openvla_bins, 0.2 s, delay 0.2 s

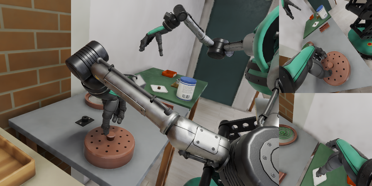R 59 -213 907, -15 92 37, -85 -31 42, 96, tips 15 -12 123, 21 106 124, 4 106 125, -13 107 122, -28 104 102. L -76 89 500, -14 92 37, -35 30 -89, 51, tips 15 -14 125, 21 -79 125, 4 -80 125, -13 -81 122, -28 -82 110. Camera 372, 15 -91 -38

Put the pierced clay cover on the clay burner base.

128 128 128 128 128 128 255 128 128 128 128 128 128 128 128 128 128 128 128 128 128 128 127 136 131 128 128 128 93 128 125 128 128 131 128 128 131 128 128 131 128 128 130 128
